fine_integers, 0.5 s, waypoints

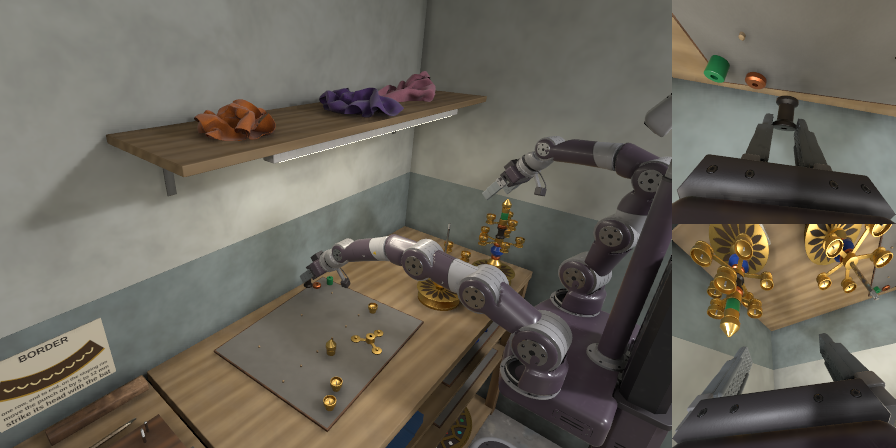R 373 -270 378, 59 -15 -79, 25 97 0, 94. L 788 194 86, 71 1 -70, -1 100 1, 31. Base. Camera -61 1011 843, 60 -67 -43, -74 -67 2
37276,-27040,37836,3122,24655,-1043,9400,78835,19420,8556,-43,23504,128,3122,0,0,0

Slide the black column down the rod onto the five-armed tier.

37218,-27067,37844,3122,24649,-1037,9400,66898,8862,21385,1987,23478,-744,15,-2,3,0
